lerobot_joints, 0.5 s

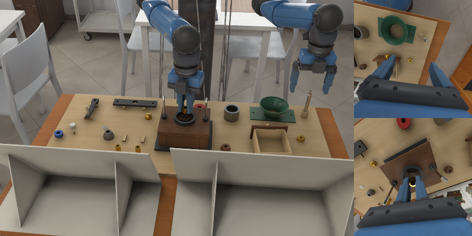R joints -25 23 73 0 -96 41, 529 -3 133, 0 0 -100, 26 97 0, 18. L joints 23 8 102 0 -109 -23, 446 369 168, 1 0 -100, 1 100 0, 88. Torso joints 831. Base. Camera 1393 53 787, -78 -7 -63, -9 100 0
{"right_j1.pos": -25.4, "right_j2.pos": 23.3, "right_j3.pos": 73.1, "right_j4.pos": -0.1, "right_j5.pos": -96.3, "right_j6.pos": 40.5, "right_grip.pos": 19, "left_j1.pos": 22.9, "left_j2.pos": 7.6, "left_j3.pos": 101.9, "left_j4.pos": 0.5, "left_j5.pos": -109.0, "left_j6.pos": -23.2, "left_grip.pos": 94, "t1.pos": 830.6, "forward.pos": 0.0, "left.pos": 0.0, "turn_left.pos": 0.0}

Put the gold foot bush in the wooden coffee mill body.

{"right_j1.pos": -25.4, "right_j2.pos": 22.9, "right_j3.pos": 70.9, "right_j4.pos": 0.0, "right_j5.pos": -93.7, "right_j6.pos": 40.6, "right_grip.pos": 0, "left_j1.pos": 30.5, "left_j2.pos": 1.6, "left_j3.pos": 106.0, "left_j4.pos": 0.3, "left_j5.pos": -107.6, "left_j6.pos": -30.9, "left_grip.pos": 29, "t1.pos": 830.6, "forward.pos": 0.3, "left.pos": 0.0, "turn_left.pos": 0.0}
